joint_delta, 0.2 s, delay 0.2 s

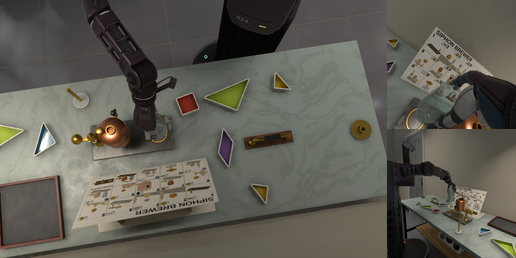R joints 101 61 -106 119 64 -54 49, 493 -172 249, 0 0 -100, 94 33 0, 69, tips 13 -1 105, 20 83 106, 5 78 106, -9 35 47, -18 35 43. Torso joints 729. Base. Camera 632 10 1266, -16 -6 -98, -36 93 0

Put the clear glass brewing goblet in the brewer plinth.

R421507457483386574542485t501519501i499493501m500497500r500500500l500500500 B500500500
